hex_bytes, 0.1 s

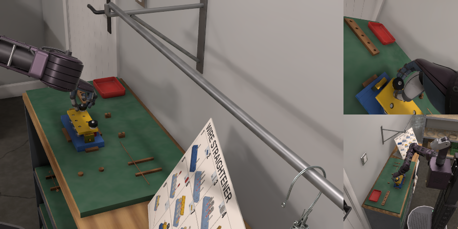R -268 757 1447, 0 100 0, 80 0 60, 29, tips 7 18 104, 20 59 104, 6 60 104, -8 34 50, -18 33 45. Base. Camera 841, 1 47 88, 100 -3 0

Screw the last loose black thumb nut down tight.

80C7F67F47FE7FE61E9E681A7FF80080080080080080C8018018008197FD80080C800800800
